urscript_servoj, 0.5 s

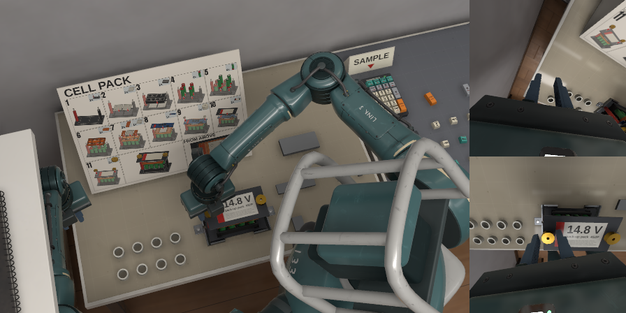R joints 87 10 -105 98 -95 75 102, 383 26 907, 0 0 -100, -22 -98 0, 32. L joints 77 38 -84 68 81 -85 -162, 568 273 918, 0 0 -100, -20 -98 0, 26. Torso joints 438. Base. Camera 11 309 2144, 32 -31 -90, -67 -74 2
servoj([1.5161, 0.1742, -1.8251, 1.7092, -1.6632, 1.3176, 1.7763]) # right
rq_move(180) # right
servoj([1.3451, 0.6633, -1.4644, 1.1861, 1.4188, -1.4791, -2.8271]) # left
rq_move(195) # left
set_torso([0.438])
set_base([0.000, 0.000, 0.0000])

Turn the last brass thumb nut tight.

servoj([1.5308, 0.1690, -1.8437, 1.7114, -1.6511, 1.3024, 0.7287]) # right
